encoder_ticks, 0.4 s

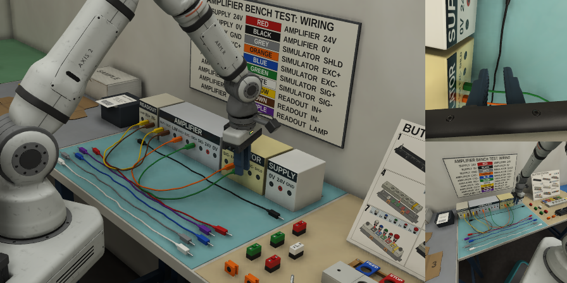R joints 37 32 109 5 33 62, 491 -308 90, 11 -2 -99, -97 22 -11, 20. Torso joints 539. Base. Camera -719 -658 700, 86 31 -40, 35 -94 4
2465,2417,3285,2104,2426,2756,20,539,0,0,2048

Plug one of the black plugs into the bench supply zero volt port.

2568,2452,3262,2097,2396,2814,20,539,0,0,2048
